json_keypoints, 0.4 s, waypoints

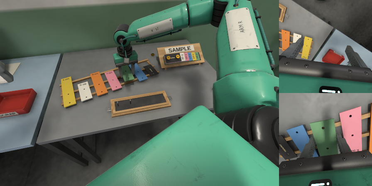R 579 -273 61, 0 0 -100, 25 97 0, 54. L 462 152 319, 0 0 -100, 0 100 0, 110. Base. Camera 119 -44 512, 53 -36 -77, -56 -83 0
{"right": {"points": [579.6, -273.4, 181.3, 569.8, -308.7, 61.2, 588.6, -237.1, 61.4]}, "left": {"points": [462.1, 151.3, 439.3, 461.9, 216.6, 319.4, 461.9, 86.6, 319.2]}, "base": [0.0, 0.0, 0.000]}

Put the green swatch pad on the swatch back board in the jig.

{"right": {"points": [566.1, -255.9, 202.5, 544.9, -279.7, 82.5, 586.7, -230.9, 82.6]}, "left": {"points": [461.9, 151.7, 439.1, 461.8, 216.9, 319.2, 461.8, 86.9, 319.0]}}
